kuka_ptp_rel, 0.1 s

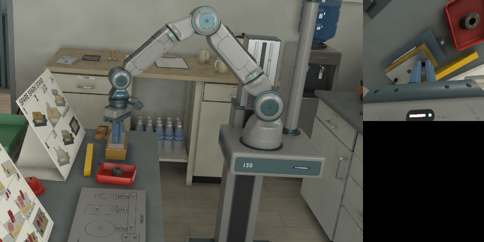R joints 95 38 13 95 -11 47 -139, 107 -543 85, 0 -1 -100, 88 -47 0, 8. Torso joints 489. Base. Camera 1677 -465 734, -94 9 -34, 6 99 9

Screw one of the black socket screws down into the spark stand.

PTP_REL {A1 -0.33, A2 -0.02, A3 -0.45, A4 -0.01, A5 0.36, A6 -0.04, A7 1.46}
GRIP(0.3)
